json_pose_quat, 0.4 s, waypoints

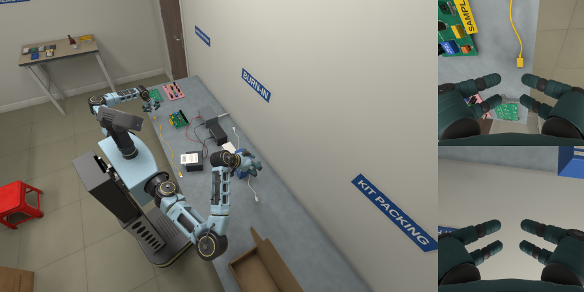R 464 -387 393, 77 -28 -58, 24 96 -14, 25, tips 19 -20 109, 19 20 109, -19 20 109, -19 -20 109. L 419 593 104, 22 15 -97, -93 34 -15, 26, tips 19 21 109, 19 -21 109, -19 -21 109, -19 21 109. Base. Camera -15 -636 1146, 43 45 -78, 74 -67 2
{"right": {"position": [0.464, -0.387, 0.393], "rotation": [0.445, 0.076, 0.884, -0.117], "gripper": 0.025, "thumb": [0.019, -0.020, 0.109], "index": [0.019, 0.020, 0.109], "middle": [-0.019, 0.020, 0.109], "ring": [-0.019, -0.020, 0.109]}, "left": {"position": [0.419, 0.593, 0.104], "rotation": [0.132, -0.573, 0.809, -0.002], "gripper": 0.026, "thumb": [0.019, 0.021, 0.109], "index": [0.019, -0.021, 0.109], "middle": [-0.019, -0.021, 0.109], "ring": [-0.019, 0.021, 0.109]}, "base": [0.000, 0.000, 0.000]}

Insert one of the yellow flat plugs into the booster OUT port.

{"right": {"position": [0.465, -0.386, 0.393], "rotation": [0.445, 0.076, 0.884, -0.118], "thumb": [0.019, -0.020, 0.108], "ring": [-0.019, -0.021, 0.109]}, "left": {"position": [0.412, 0.608, 0.044], "rotation": [0.002, -0.611, 0.791, -0.002], "index": [0.019, -0.021, 0.110]}}
